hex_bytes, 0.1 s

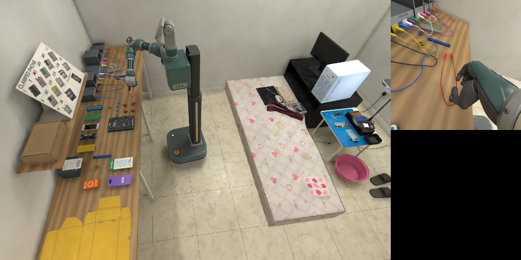R -578 1246 1394, -30 95 4, 4 -3 100, 8, tips 17 31 107, 18 63 108, 7 44 74, -10 40 66, -22 39 60. Base. Camera 1305, -1 80 60, 100 1 0

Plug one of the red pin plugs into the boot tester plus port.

88288380A7907D9995EA1800800800800800800800800800800800800800800800800800800
